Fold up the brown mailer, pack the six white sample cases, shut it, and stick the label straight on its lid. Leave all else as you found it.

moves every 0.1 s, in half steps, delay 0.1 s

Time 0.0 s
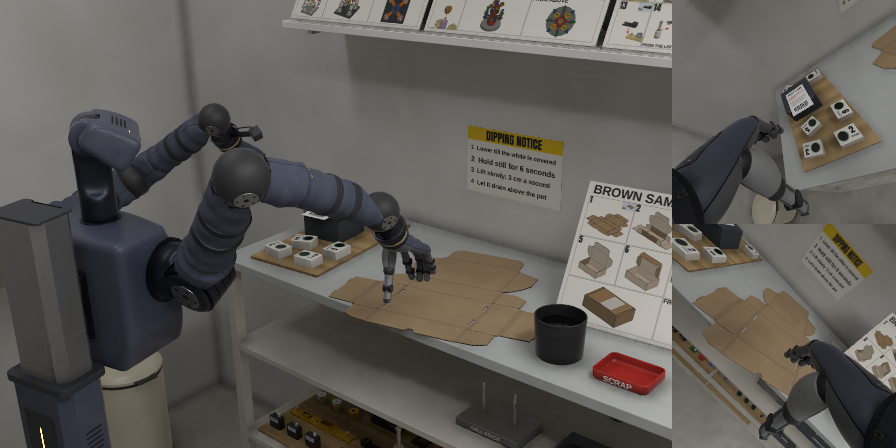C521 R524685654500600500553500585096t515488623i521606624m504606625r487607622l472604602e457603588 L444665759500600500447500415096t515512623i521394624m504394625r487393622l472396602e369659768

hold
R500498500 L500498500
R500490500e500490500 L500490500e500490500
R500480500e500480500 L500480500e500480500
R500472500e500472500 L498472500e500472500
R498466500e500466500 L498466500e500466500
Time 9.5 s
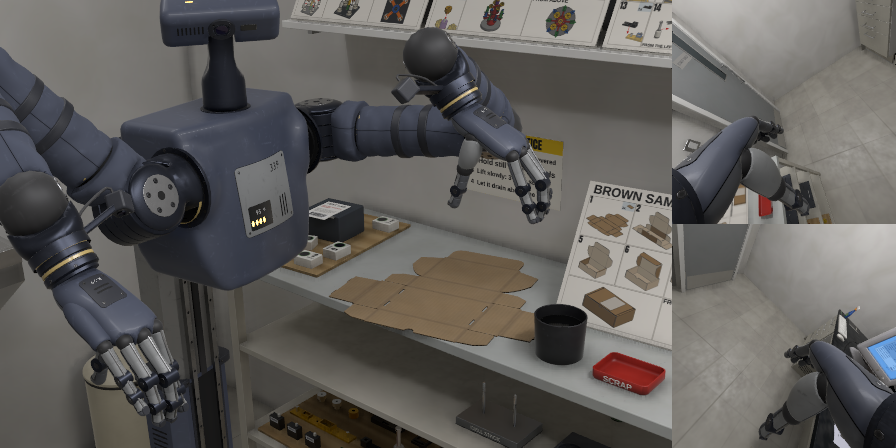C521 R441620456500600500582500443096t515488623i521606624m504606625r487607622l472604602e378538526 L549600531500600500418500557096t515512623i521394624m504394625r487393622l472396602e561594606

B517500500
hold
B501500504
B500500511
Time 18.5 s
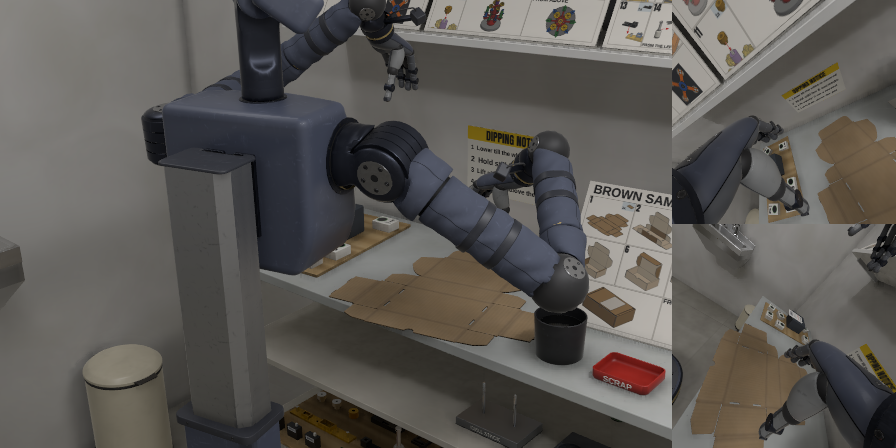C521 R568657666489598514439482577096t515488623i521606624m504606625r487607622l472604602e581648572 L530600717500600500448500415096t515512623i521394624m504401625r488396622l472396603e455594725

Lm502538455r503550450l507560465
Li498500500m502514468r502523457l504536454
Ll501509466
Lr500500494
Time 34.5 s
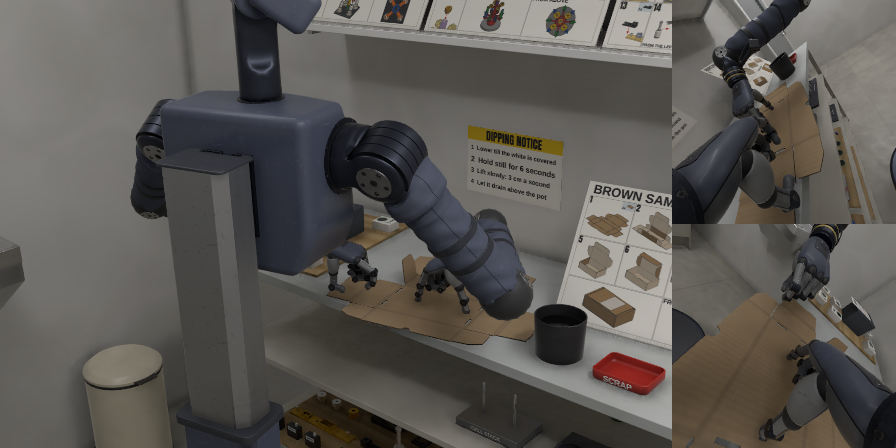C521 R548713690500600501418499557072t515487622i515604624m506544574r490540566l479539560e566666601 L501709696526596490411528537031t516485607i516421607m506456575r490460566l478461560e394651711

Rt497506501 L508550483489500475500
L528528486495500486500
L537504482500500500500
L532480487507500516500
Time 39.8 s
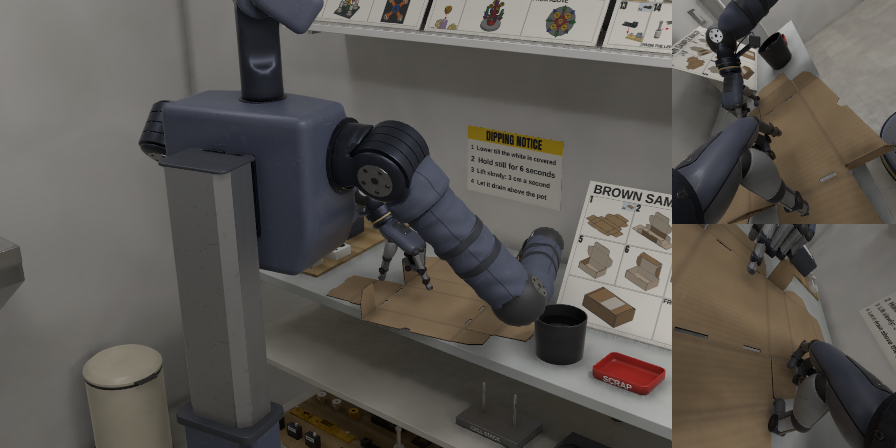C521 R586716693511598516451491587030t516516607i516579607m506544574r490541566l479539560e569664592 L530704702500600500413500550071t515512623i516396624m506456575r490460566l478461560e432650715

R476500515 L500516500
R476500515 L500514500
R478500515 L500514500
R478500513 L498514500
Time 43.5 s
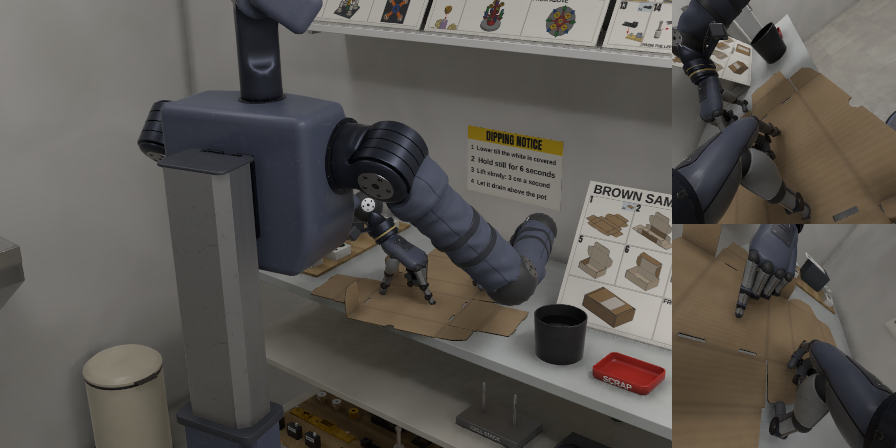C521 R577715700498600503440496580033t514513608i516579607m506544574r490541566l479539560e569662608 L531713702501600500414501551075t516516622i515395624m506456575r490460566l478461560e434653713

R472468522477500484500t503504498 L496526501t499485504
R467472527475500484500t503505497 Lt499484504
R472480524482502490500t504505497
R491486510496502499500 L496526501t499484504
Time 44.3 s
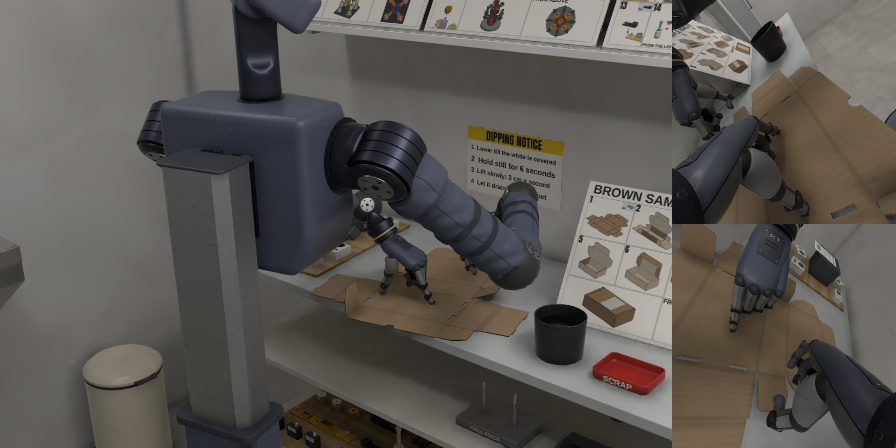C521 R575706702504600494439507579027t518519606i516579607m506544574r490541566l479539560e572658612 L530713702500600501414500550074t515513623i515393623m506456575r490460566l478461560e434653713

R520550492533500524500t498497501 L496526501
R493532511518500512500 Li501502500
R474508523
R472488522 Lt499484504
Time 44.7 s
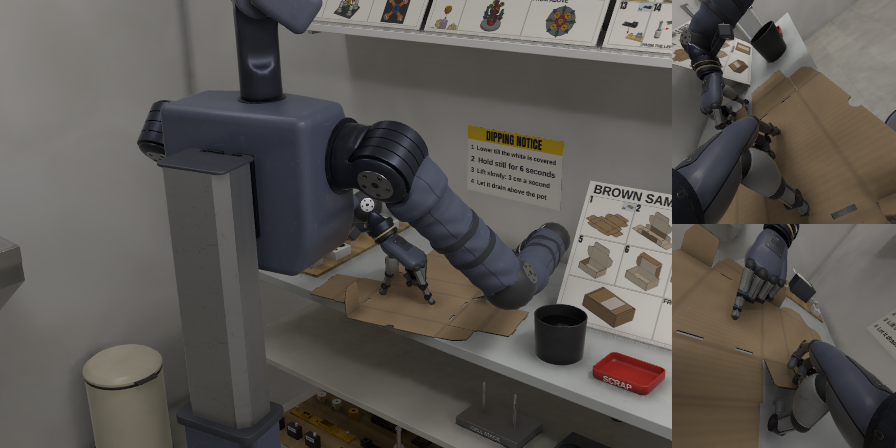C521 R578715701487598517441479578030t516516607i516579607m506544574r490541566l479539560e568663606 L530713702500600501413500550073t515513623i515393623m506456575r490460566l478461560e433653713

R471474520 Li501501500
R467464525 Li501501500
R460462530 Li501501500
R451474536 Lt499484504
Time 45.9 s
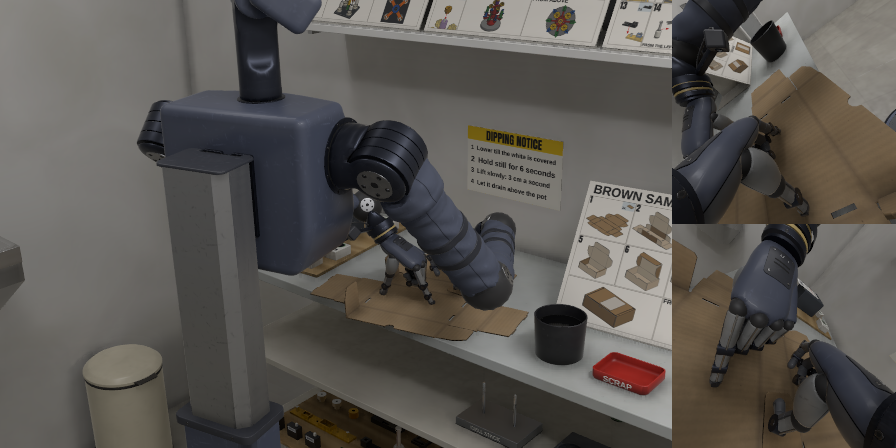C521 R554712715488598516441480578030t516516607i516579607m506544574r490541566l479539560e560667614 L530713702500600501413500550073t515512623i515393623m506456575r490460566l478461560e434653713

R561468467
R552486473
R539488481t499500500
R539466482 Lt499485503
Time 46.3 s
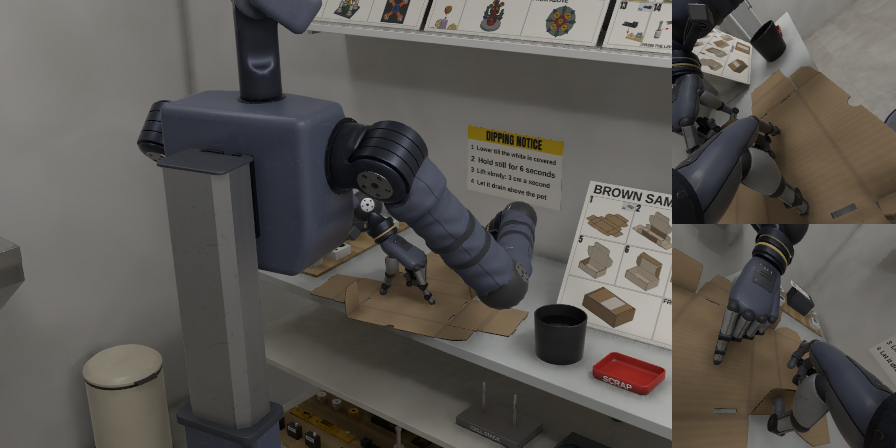C521 R564705709488598517441479578030t516516607i516579607m506544574r490541566l479539560e566664609 L530713702500600501413499550073t515512623i515393623m506456575r490460566l478461560e433653713

R535452483 Li500499499
R521472490
hold
R503504505
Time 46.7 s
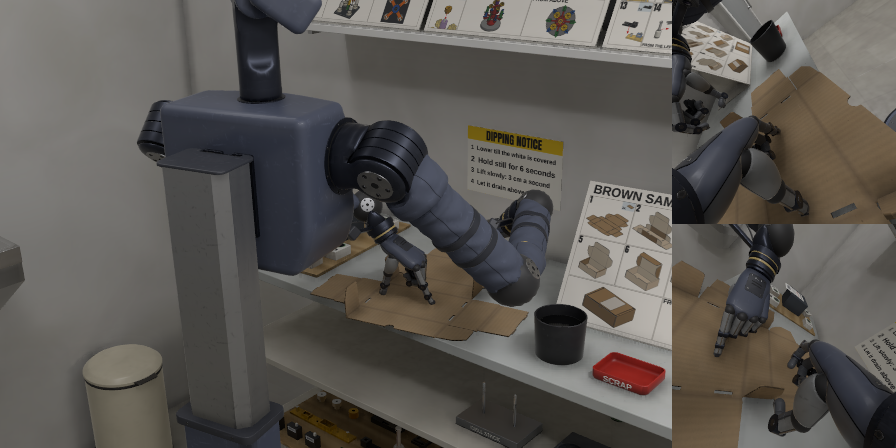C521 R570697705488598517441479578030t516516607i516579607m506544574r490541566l479539560e570662606 L530713702500600501414499550073t515512623i515392623m506456575r490460566l478461560e434653713

Li501499499
Li501499499
R502504499 Li501499499
R493506461497492497500
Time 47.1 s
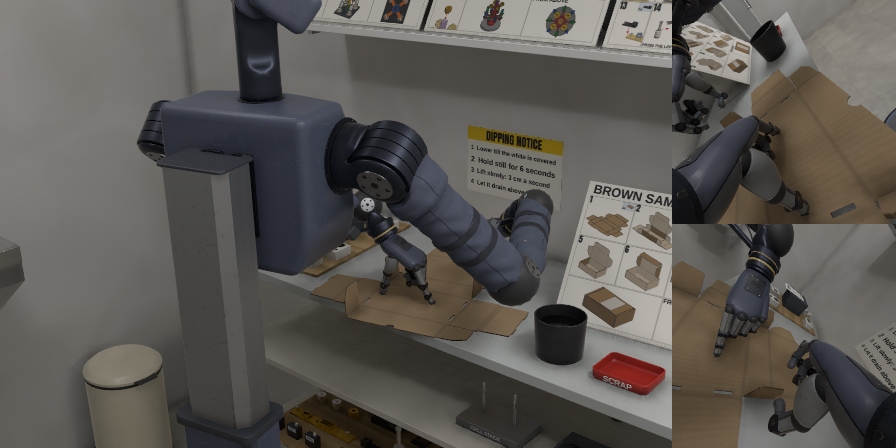C521 R570697705488598516441479578030t516516607i516579607m506544574r490541566l479539560e570661606 L530713702500600501414499550073t515512623i515392623m506456575r490460566l478461560e434653713

R481510413493484494500
R476512385491480494500
R473514381489478493500
R470524392491482494500 Lt499485504
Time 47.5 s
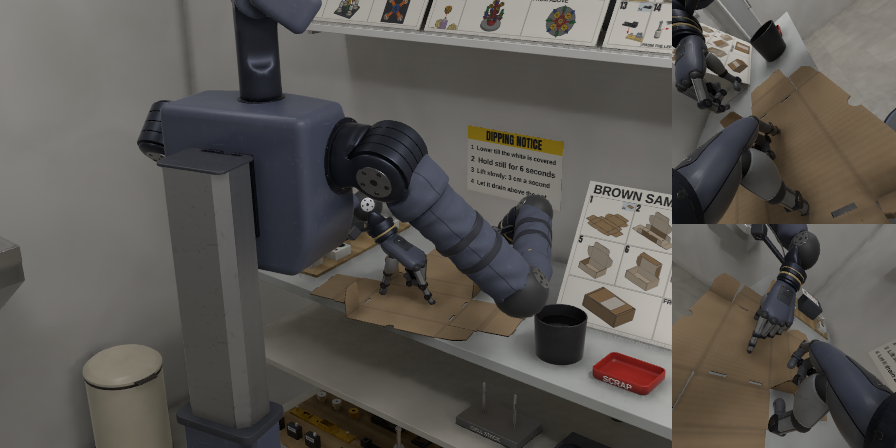C521 R567699688490599511433485573030t516516607i516579607m506544574r490541566l479539560e572662592 L530713702500600501414499550073t515512623i515392623m506456575r490460566l478461560e434653713

R467538404493486496500
R465554420
R467566439498496500500
R476562462
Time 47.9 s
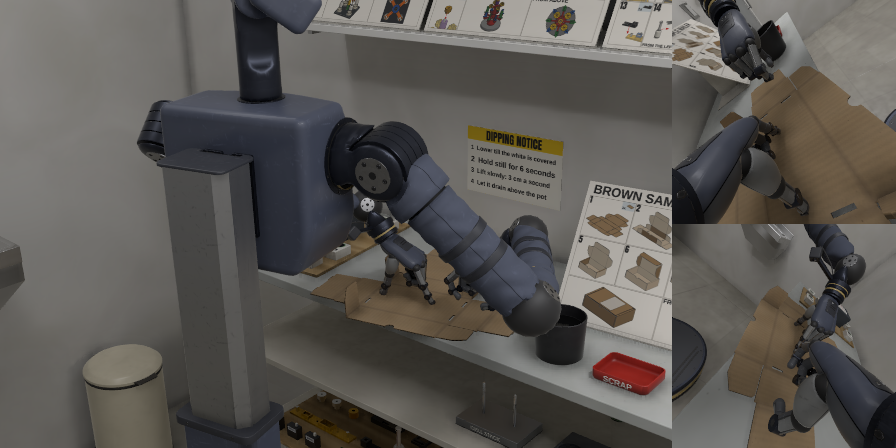C521 R559706666493600506425491566030t516516607i516579607m506544574r490541566l479539560e571660573 L530713702500600501414499550073t515512623i515392623m506456575r490460566l478461560e434653713

R489548485
R496530501
R494512507
R489502512 L498526500
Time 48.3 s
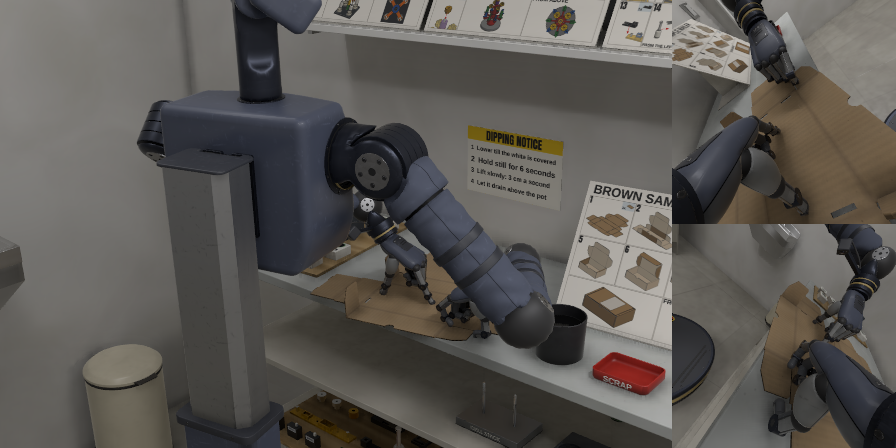C521 R555716660494600506424491565030t515516607i516579607m506544574r490541566l479539560e567661568 L530713702500600501414499550073t515512623i515392623m506456575r490460566l478461560e434653713

R484502515 L500526498498498500500
R491502512t501500500 Lt500486503
R494500509 Lt500486503i500498499
R492492508495500497500 L500526500
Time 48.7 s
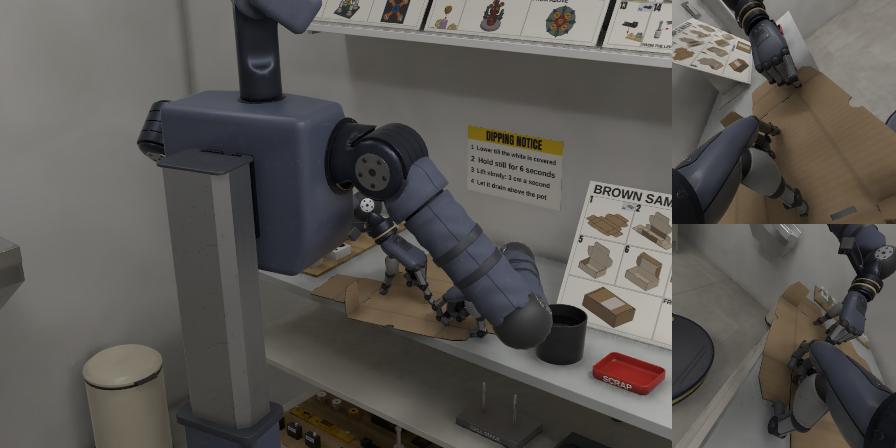C521 R553716662494600506424492565033t516513608i516579607m506544574r490541566l479539560e566662569 L531713702500600501413500549073t514513623i515393623m506456575r490460566l478461560e433653713

R489480512486500489500t500503499 Li500497498
R484470515481500483500t501504498
R477466519480500479500t501505498 Lt501484504
R470470524480500479500t501506497
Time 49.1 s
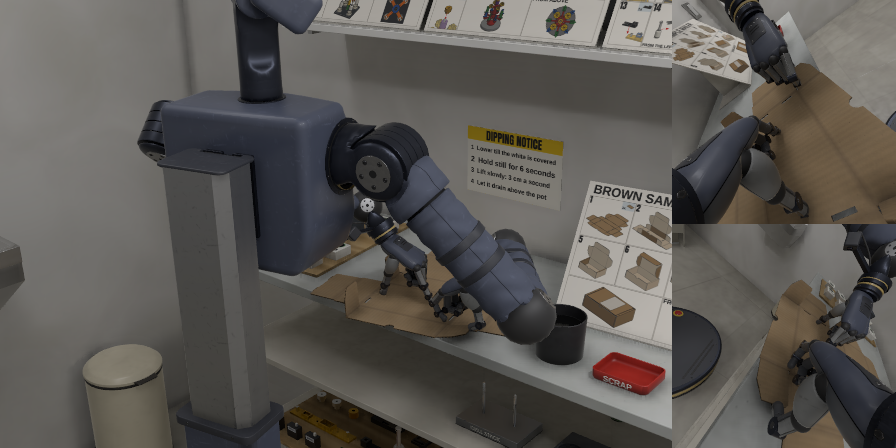C521 R553712662503600497424504565034t516512609i516579607m506544574r490541566l479539560e569661573 L531713702501600501413500549074t514514622i515393623m506456575r490460566l478461560e433653713

R467474525482502481500 Li500496498
R482480514492502492500t500507496 L498526501t501483504
R504488501504500507500 L496526501498502501500
R527508488517500523500 Lt502484504i500496498
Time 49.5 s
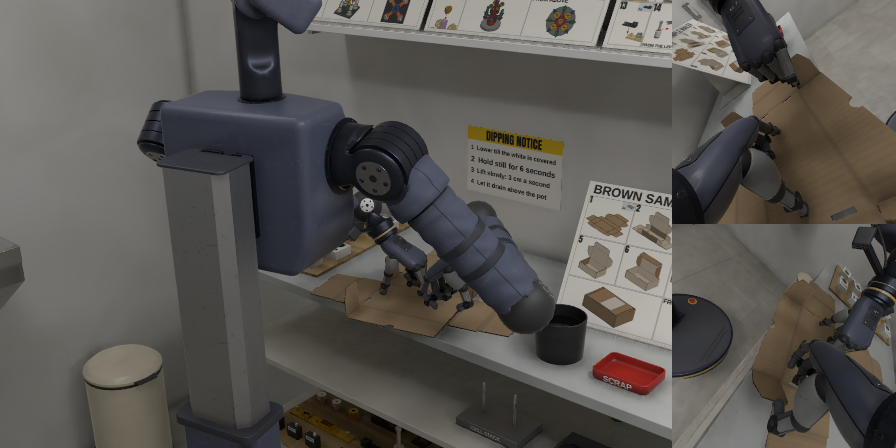C521 R548705665516598486426521564030t516516607i516579607m506544574r490541566l479539560e571662581 L530713702501600501413500549074t514513623i515393623m506456575r490460566l478461560e433653713

R541526481529500534500t500499500
R541542481533500536500t500496501
R532552485531500534500
R508540500521502523500t500497501
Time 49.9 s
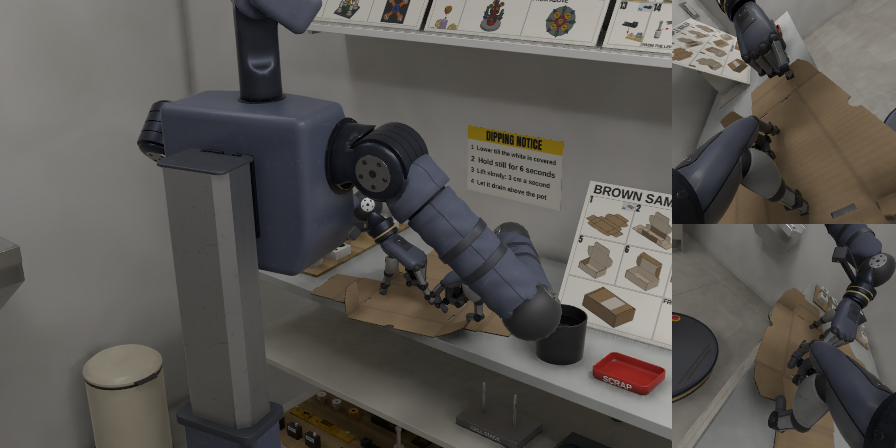C521 R554709662494600504424493565028t516518606i516579607m506544574r490541566l479539560e570659569 L530713702500600501413499550073t515512623i515392623m506456575r490460566l478461560e434653713

R482518516 Lt501486503
R472496524
R472482522 Lt501487503
R470468524 Li500498499
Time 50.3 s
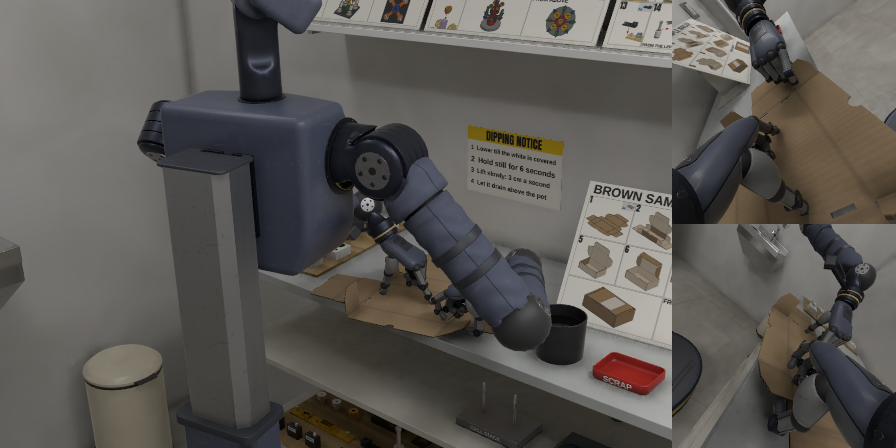C521 R551714664484598514426479564030t516516607i516579607m506544574r490541566l479539560e566662568 L530713702500600501413499550073t515512623i515392623m506456575r490460566l478461560e434653713

R465458527 Lt501488503
R456466531e493514523 Lt501489503
R449484535t499500500
R448506537
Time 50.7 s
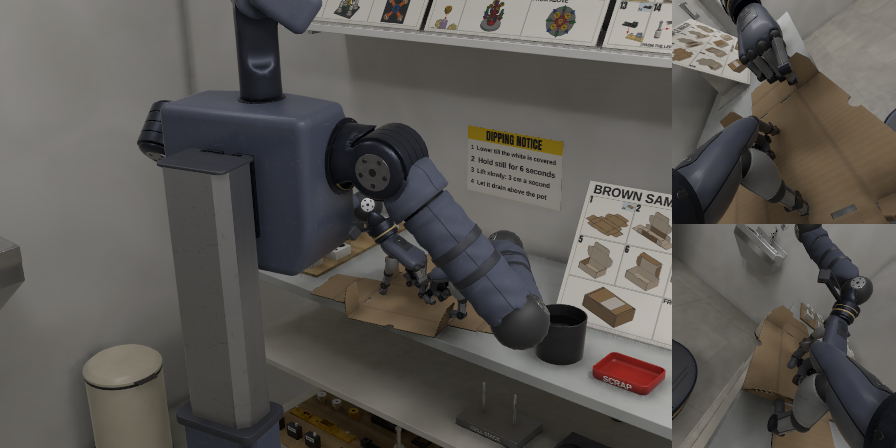C521 R543706669485598514426479564031t516515607i516579607m506544574r490541566l479539560e565664571 L530713702500600501413499550074t515513623i515392623m506456575r490460566l478461560e434653713

R451526536 Li501498499
R463540528
R475544519t500501500
R494520509
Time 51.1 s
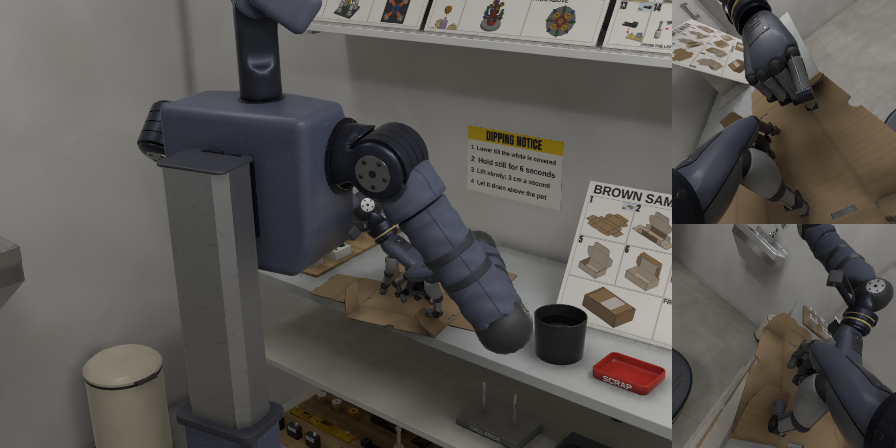C521 R532710675484598513426479564031t515515607i516579607m506544574r490541566l479539560e560669578 L530713702500600501413500550074t515513623i515392623m506456575r490460566l478461560e434653713

R511484498
R537464482
R557460468
R557476468
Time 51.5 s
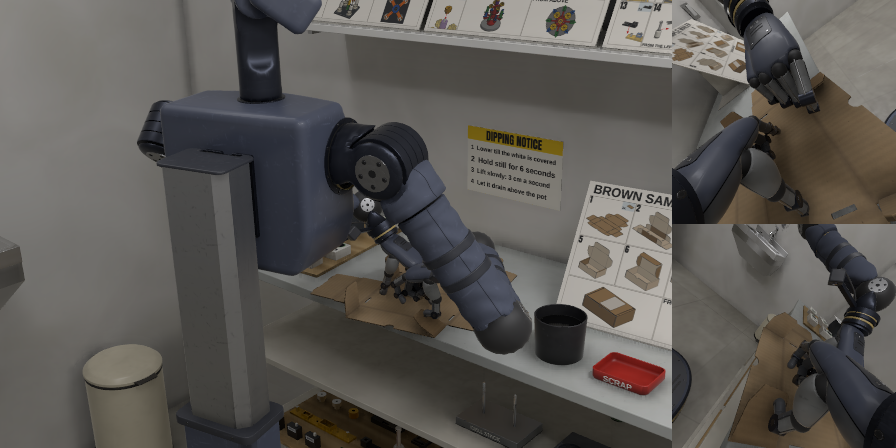C521 R533708674485598514426479564030t515516607i516579607m506544574r490541566l479539560e562668577 L530713702500600501413500550074t515513623i515392623m506456575r490460566l478461560e434653713

R544492478 Lt502489503
R537478482 L496526501
R537452482
R528460486 Li500498499
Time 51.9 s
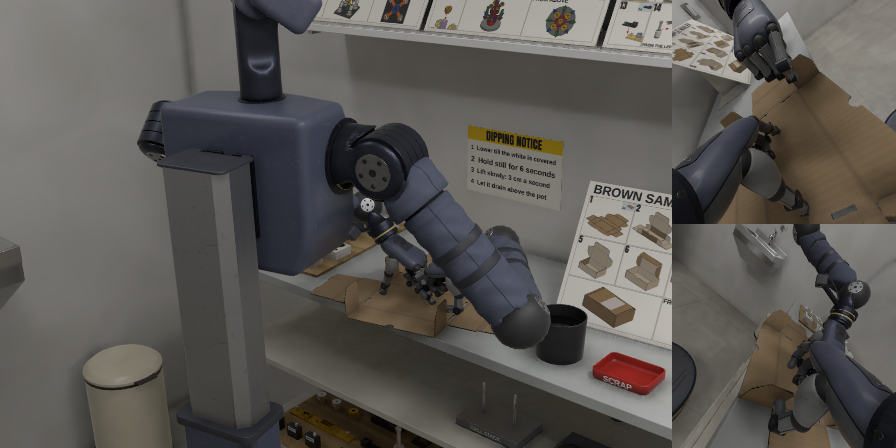C521 R543703668484598514426479564030t515516607i516579607m506544574r490541566l479539560e567662571 L530713702500600501413500550074t515513623i515392623m506456575r490460566l478461560e433653713

R513486497
R503500503
hold
R505502503
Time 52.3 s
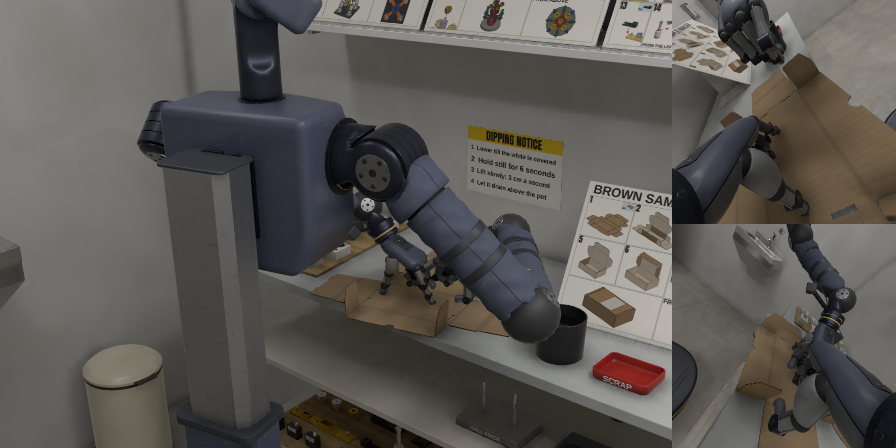C521 R547697666484598514426479564030t515516607i516579607m506544574r490541566l479539560e570659569 L530713702500600501414500550074t515513623i515392623m506456575r490460566l478461560e434653713

R542506506497496497500 Lt501489503i500499499
R590510509493494494500
R616510513494494492500
R619512511494492492500
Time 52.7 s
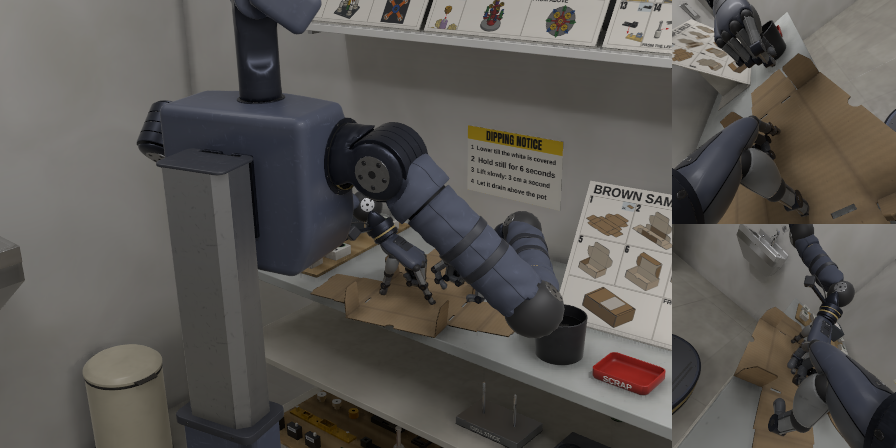C521 R556698667486598511424482563030t515516607i516579607m506544574r490541566l479539560e572658572 L530713702500600501414500550073t515512623i515392623m506456575r490460566l478461560e434653713

R606520511492492492500
R590530509494494492500
R558552507495496495500
R523574505
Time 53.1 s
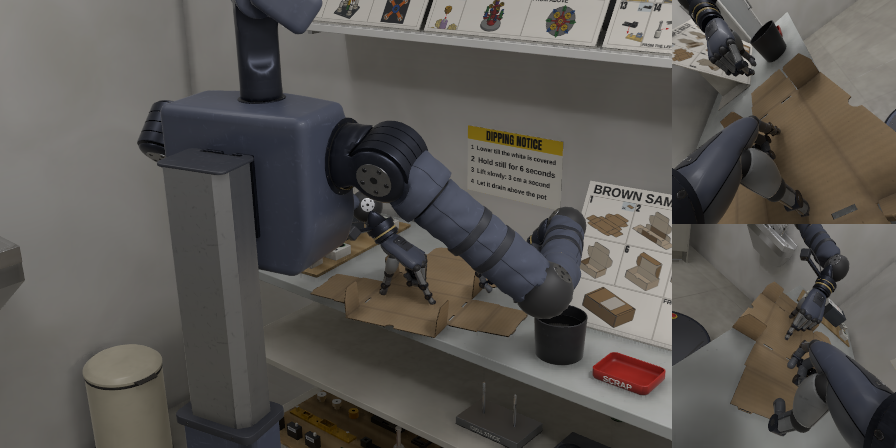C521 R579702669491599506420489559030t515516607i516579607m506544574r490541566l479539560e578655582 L530713702500600501414500550074t515513623i515392623m506456575r490460566l478461560e434653713

R503570505
R501550504
R497528505
R494510509
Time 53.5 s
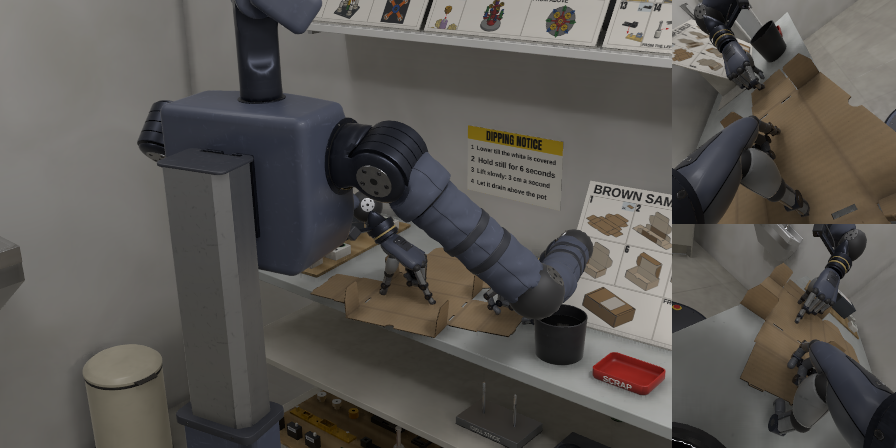C521 R582715669492600505420491559030t515516607i516579607m506544574r490541566l479539560e575658586 L530713702500600501414500550074t515513623i515392623m506456575r490460566l478461560e434653713

R487504511 L498526500
R482502514t501499500 L500526498
R487502511500500500500
R489500510 Lt501488503
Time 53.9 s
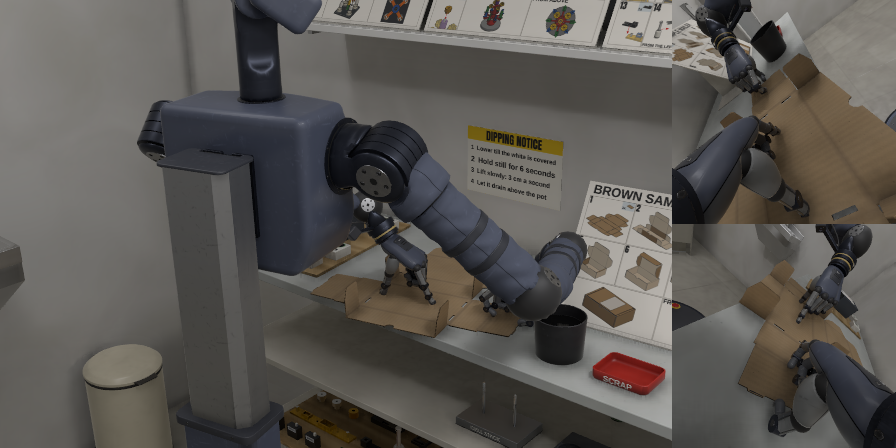C521 R580716671493600505420492559032t515514608i516579607m506544574r490541566l479539560e574659587 L531713702500600501414500550074t515513623i515393623m506456575r490460566l478461560e434653713

R489492510495500495500 Li501497498
R487480511489500485500t501504499
R482468514484500480500t501505498
R473464518480500479500 Lt500487503i500496498
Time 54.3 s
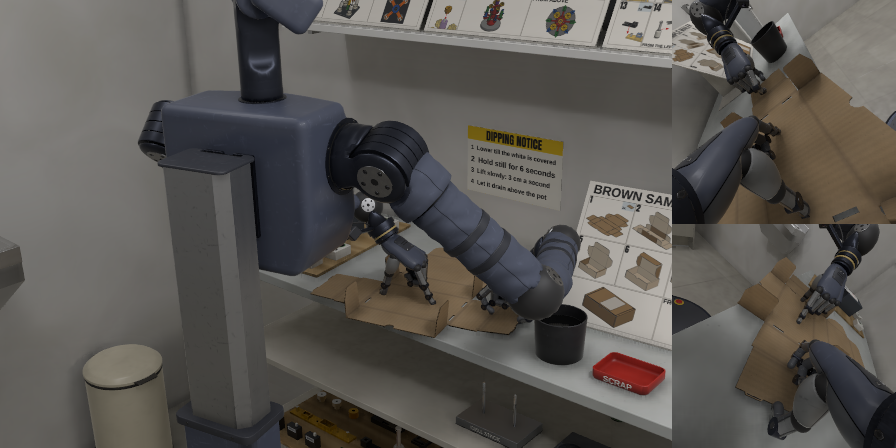C521 R579714671500600501419499559034t516512609i516579607m506544574r490541566l479539560e575658587 L531713702501600501414500550075t515514622i515394623m506456575r490460566l478461560e434653713

R465470525481500477500t501506497
R461476528481500477500t501507496
R461480528484500482500t500508496
R468486523490500489500 Li501495497
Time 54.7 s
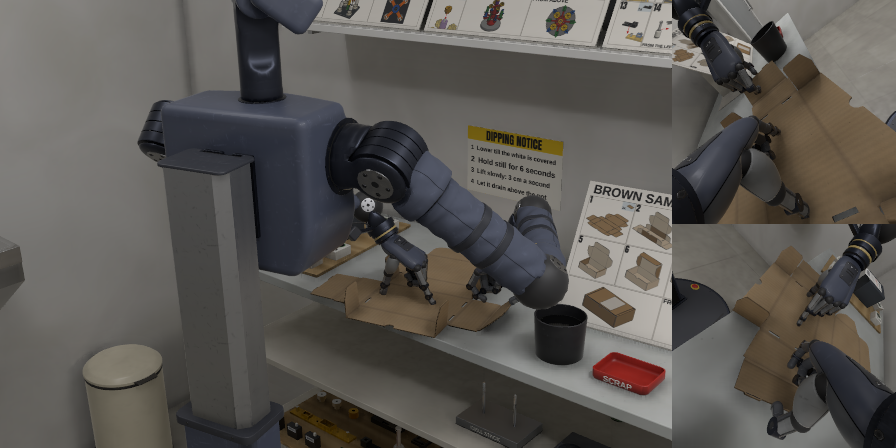C521 R575706674518597487421522558033t516513608i516579607m506544574r490541566l479539560e578655592 L531713702501600501413500550075t515514622i515393623m506456575r490460566l478461560e434653713

R492494506501500504500t500505497 L496526501t501488503
R523498489512500519500t500502498 L496526501
R547512474521500532500t500497501 L496526501
R554534470530500540500t500495502 Lt500490503
